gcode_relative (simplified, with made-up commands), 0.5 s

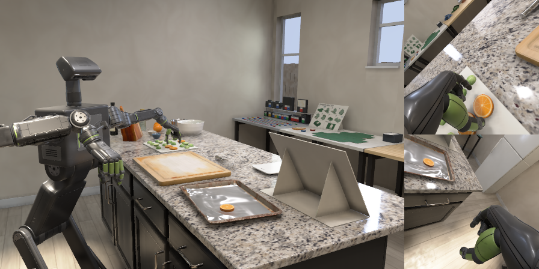R 427 -283 171, 0 0 -100, 100 0 0, 30, tips 15 15 125, 15 78 125, 7 44 74, -9 41 66, -21 39 60. L 58 841 59, 2 -1 -100, -77 -64 -1, 44, tips 15 -6 124, 15 -87 125, 6 -43 74, -10 -40 66, -21 -39 60. Base. Camera 1154 -1188 534, -39 90 -18, 92 40 0

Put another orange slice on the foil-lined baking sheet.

T1 G91 G1 X0.0 Y0.0 Z0.0 A0.0 B0.0 C0.0 S30.1
T2 G91 G1 X1.7 Y-1.8 Z-0.4 A0.0 B0.0 C0.0 S44.2
